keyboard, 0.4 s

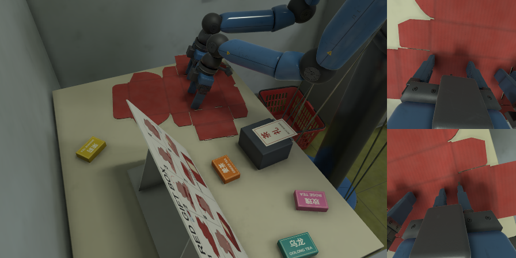R -13 718 1004, -36 93 -5, -13 0 99, 30. L 1 718 858, -35 93 -5, -13 0 99, 80. Base. Camera 1537, 0 72 70, 100 0 0

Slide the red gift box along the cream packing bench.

R> d13 w5 e2 l1 L> d8 w5 e2 l1 x1
